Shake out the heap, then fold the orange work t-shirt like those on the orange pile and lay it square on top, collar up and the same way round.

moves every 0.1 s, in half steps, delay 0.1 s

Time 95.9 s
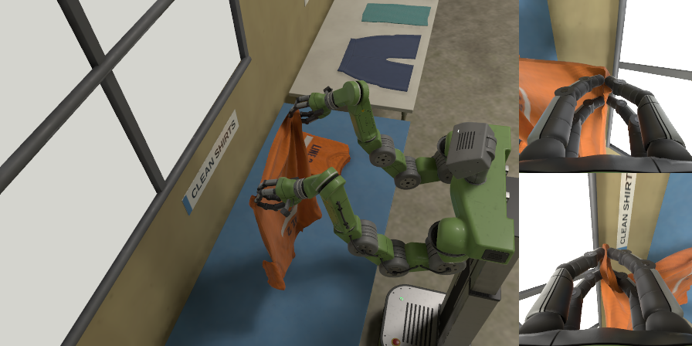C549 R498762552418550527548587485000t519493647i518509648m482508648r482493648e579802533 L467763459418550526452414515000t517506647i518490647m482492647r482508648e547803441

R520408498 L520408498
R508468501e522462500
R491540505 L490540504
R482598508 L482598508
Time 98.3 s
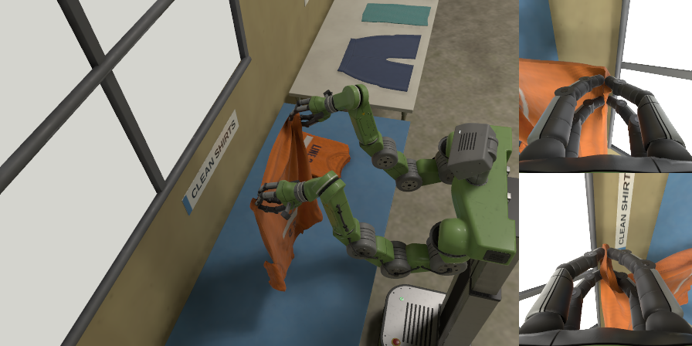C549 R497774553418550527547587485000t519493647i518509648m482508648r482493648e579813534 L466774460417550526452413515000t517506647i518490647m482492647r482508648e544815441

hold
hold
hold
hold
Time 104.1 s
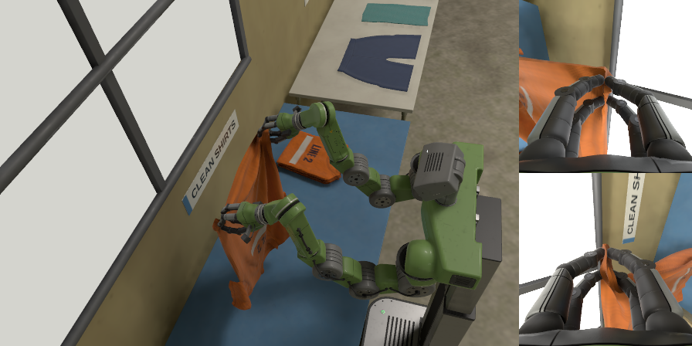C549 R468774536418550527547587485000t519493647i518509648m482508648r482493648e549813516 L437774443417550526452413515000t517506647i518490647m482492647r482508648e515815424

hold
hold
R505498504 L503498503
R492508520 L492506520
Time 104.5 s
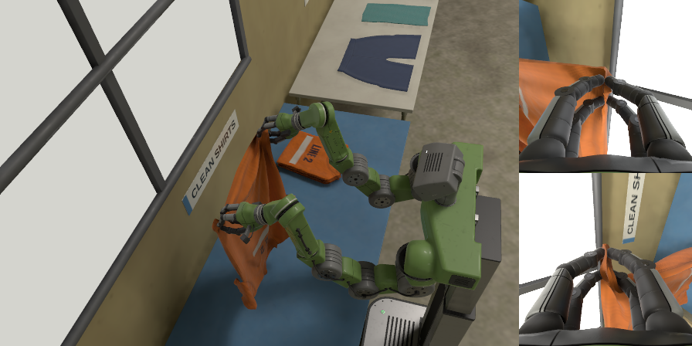C549 R467774536418550527547587485000t519493647i518509648m482508648r482493648e549813516 L436774443418550526452413515000t517506647i518490647m482492647r482508648e515815424

R476516538501500503500 L478516538501500503500
R467522549500500504500 L469520548
R466524551 L466522551500500504500
R469524550500500504500 L469520550
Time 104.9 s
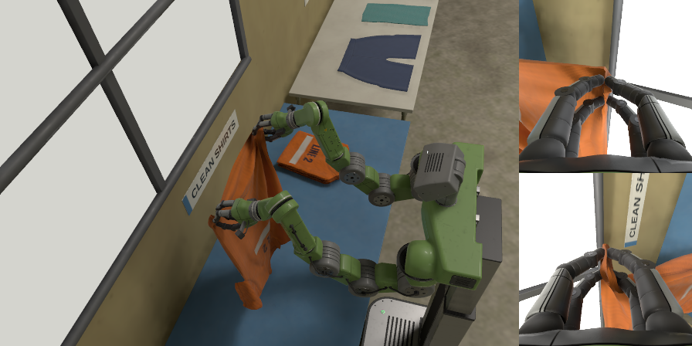C549 R460778544417549527546587485000t519493647i518509648m482508648r482493648e546817522 L429778452417549527454413515000t517506647i518490647m482492647r482508648e512818430

R472520547 L473520545500500504500
R473518545500500504500 L474518543
R474518543 L472518542503500503500
R471522544500500504500 L471518544502500505500
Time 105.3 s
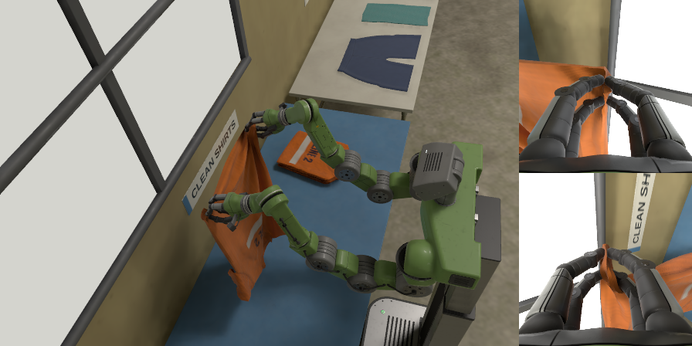C549 R453783555416547527544588485000t519493647i518509648m482508648r482493648e544820528 L422783462416547527455412514000t517506647i518490647m482492647r482508648e511821436

R468522545 L470520546
R468522547501500503500 L469520543500500504500
R468520545500500504500 L469520543
R469522543500500504500 L469520543503500503500
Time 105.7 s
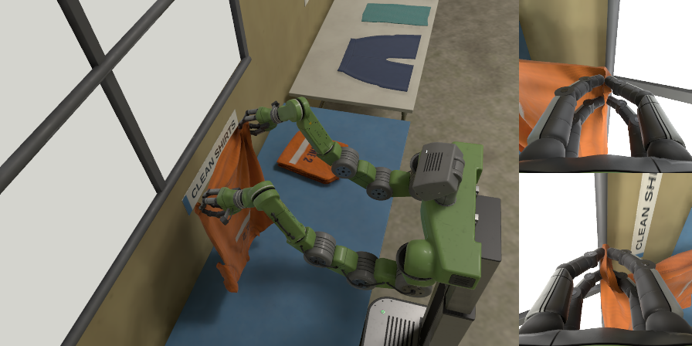C549 R445788565415545527543589486000t519493647i518509648m482508648r482493648e542822534 L414788471415545527457411514000t517506647i518490647m482492647r482508648e510823441

R471520540502500505500 L472518541
R475520529 L476522527500500504500
R477522514 L477524514
R478522506 L478524506
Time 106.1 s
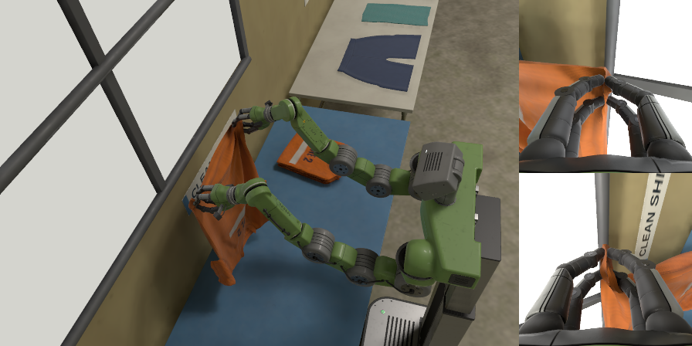C549 R438793572414544527541590486000t519493647i518509648m482508648r482493648e541823537 L408793478414544527459410514000t517506647i518490647m482492647r482508648e509824444

R477522503 L479522504
R478524506 L477522503
R478524506501500503500 L478522506501500503500
R480524507 L479524509
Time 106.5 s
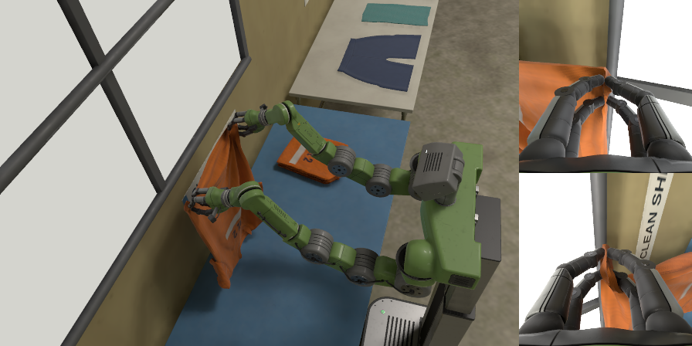C549 R432798573414543528541590487000t519493647i518509648m482508648r482493648e540825537 L402798480414543527459410514000t517506647i518490647m482492647r482508648e508825444

R479524509 L479526509
R477524508 L478522506
R481522505 L481522505501500503500
R491518501 L490518502
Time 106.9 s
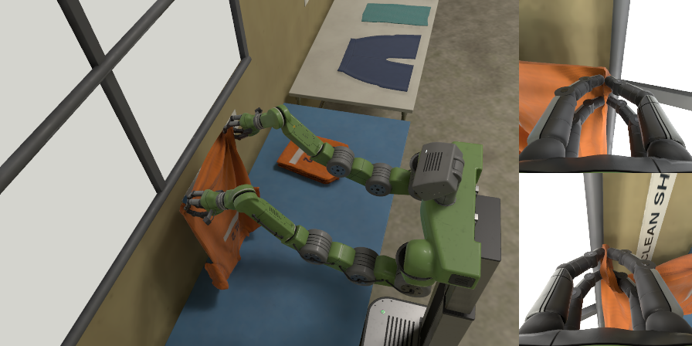C549 R427804575414543528541590487000t519493647i518509648m482508648r482493648e538825538 L396803482414542528460409513000t517506647i518490647m482492647r482508648e507826445

R501516498 L500516500
R505514498499500502500 L505512498
R504512500 L505512498
R504512500 L505514498
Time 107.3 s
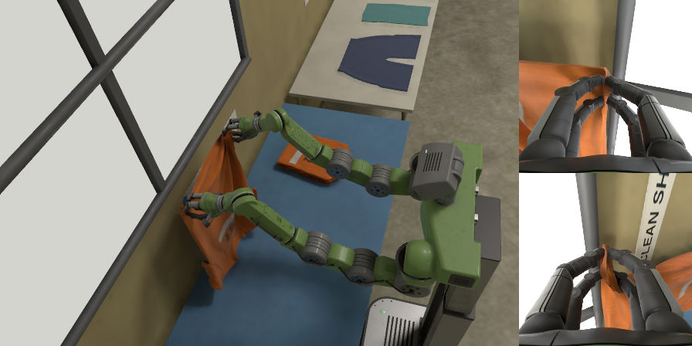C549 R426807575414542527540591486000t519493647i518509648m482508648r482493648e538829538 L396807482414542528460409513000t517506647i518490647m482492647r482508648e507830445

R507516499 L508514497
R523522492 L521524491501500498500
R540530486499500497500 L538532487500500496500
R547536485500500496500 L548536483498500495500
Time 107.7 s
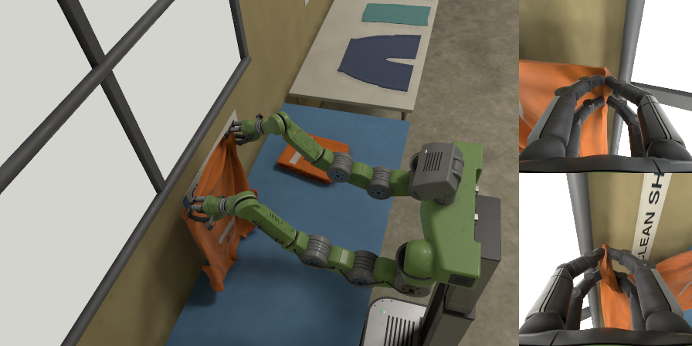C549 R430813574414543527541590486000t519493647i518509648m482508648r482493648e539837537 L399813481414543528459410513000t517506647i518490647m482492647r482508648e508838444

R549534486500500496500 L550534484
R548536483498500495500 L548536483500500496500
R547536485498500495500 L547536485498500495500
R545538484498500495500 L545536484498500495500
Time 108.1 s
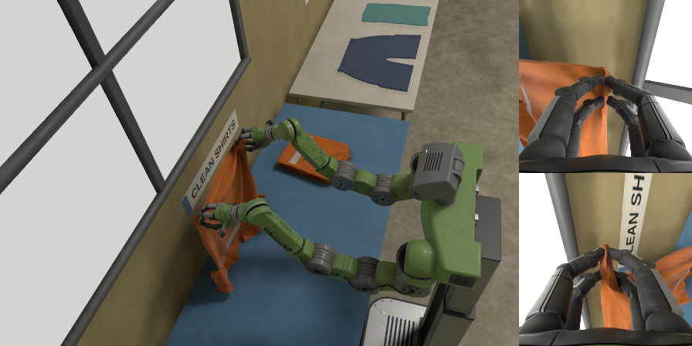C549 R439821571415546527543589486000t519493647i518509648m482508648r482493648e543848536 L409820477415546527457411514000t517506647i518490647m482492647r482508648e511850443

R545538484498500495500 L545538486498500495500
R545536484498500495500 L545536484498500495500
R547536485498500495500 L547536485498500495500
R547536485498500495500 L547536485498500495500
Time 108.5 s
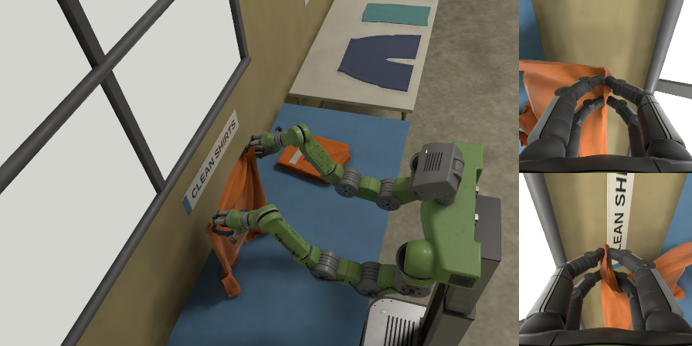C549 R449829567417549526546587485000t519493647i518509648m482508648r482493648e548858535 L418829474417549527454413515000t517506647i518490647m482492647r482508648e515859442

R547536485499500493500 L547536485499500493500
R547536485 L545536484
R545538484498500495500 L545538484498500495500
R547542485497500492500 L547542485499500493500
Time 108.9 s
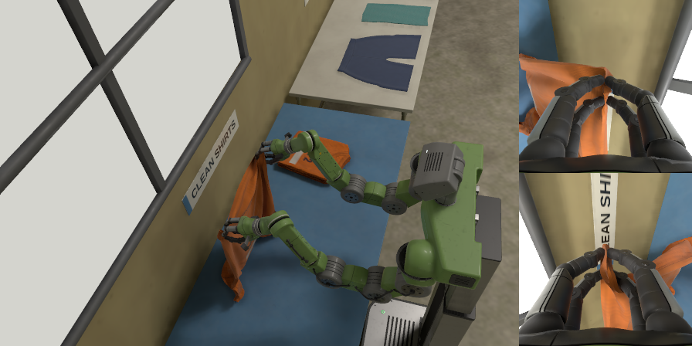C549 R459838564418552526549586484000t519493647i518509648m482508648r482493648e553867533 L428837471419552526451415516000t517506647i518490647m482492647r482508648e521868440

R549546486499500493500 L550546484499500493500
R550550484499500493500 L550550484497500492500
R550550484497502492500 L550550484497500492500
R551548482497500492500 L550550484497500492500
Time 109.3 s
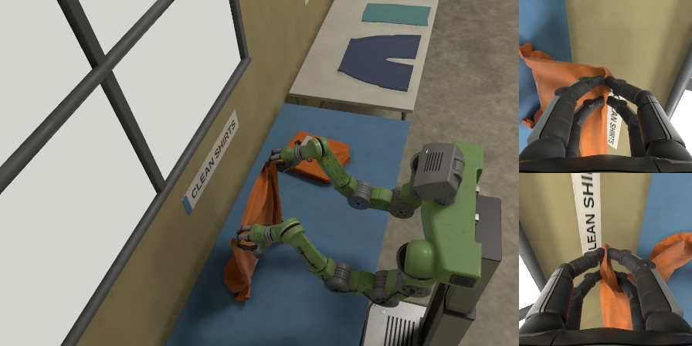C549 R469848561421556525553583482000t519493647i518509648m482508648r482493648e560876530 L439848468421556525447417518000t517506647i518490647m482492647r482508648e528877438

R550550484497500492500 L551550482499500493500
R550550484497500492500 L551548482499500493500
R550550484497500492500 L550550484497500492500
R550550484498500490500 L550550484497500492500
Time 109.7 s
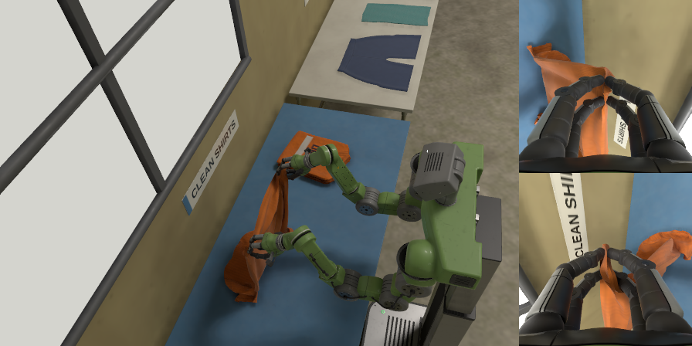C549 R480860558424561524557580481000t519493647i518509648m482508648r482493648e569884528 L449859464424560525443420519000t517506647i518490648m482492647r482508648e536886435

R550550484499500491500 L548550483497500492500
R548550483499500493500 L548548483498500490500
R550550484497500492500 L550550484498500490500
R550550484497500492500 L550550484499500493500
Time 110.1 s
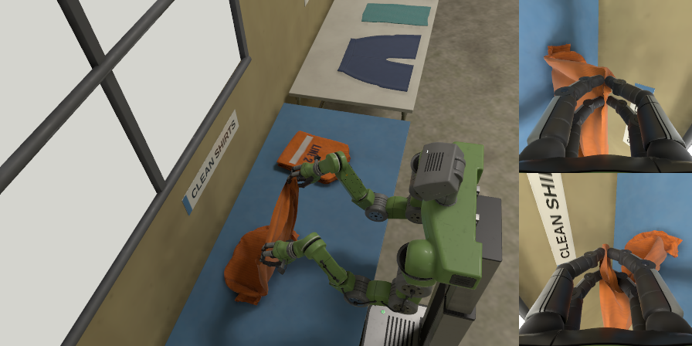C549 R490871554428565523562576480000t519493647i518509648m482508648r482493648e579892524 L460870461428565524438424521000t517506647i518490648m482492647r482508648e546893432

R550550484497500492500 L550550484499498493500
R550550484497500492500 L550550484497498492500
R550550484497500492500 L550550484497500492500
R548550483497500492500 L550550484497500492500
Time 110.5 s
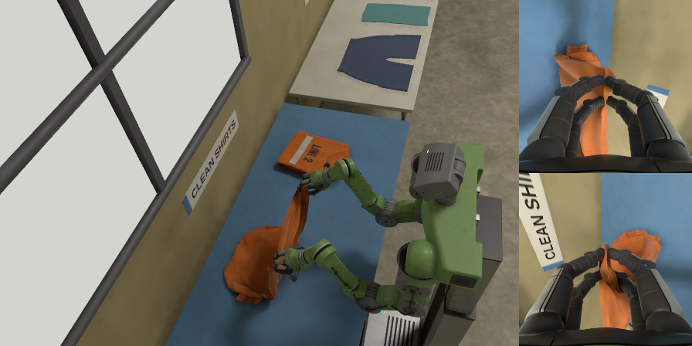C549 R501882551431569522566572478000t519493647i518509648m482508648r482493648e590898521 L470881458431569522434428522000t517506647i518490648m482492647r482508648e557900428

R548550483497500492500 L548550483497500492500
R550550484498500490500 L548552483498500490500
R550550484498500490500 L549552481498500490500
R550552484498500490500 L551552482498500490500
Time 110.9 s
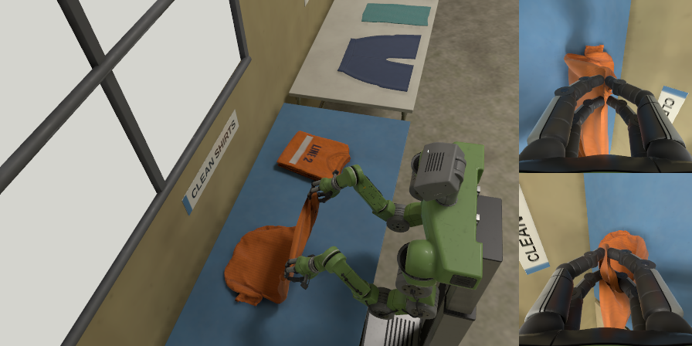C549 R511893547435573521570568477000t519493647i518509648m482508648r482493647e601903516 L481893454435573521430432523000t517506647i518490648m482492647r482508648e568905424

R550552484498500490500 L550552484498500490500
R550552484496500490500 L550550484496500490500
R550552484496500490500 L550552484496500490500
R550552484498500490500 L550552484498500490500
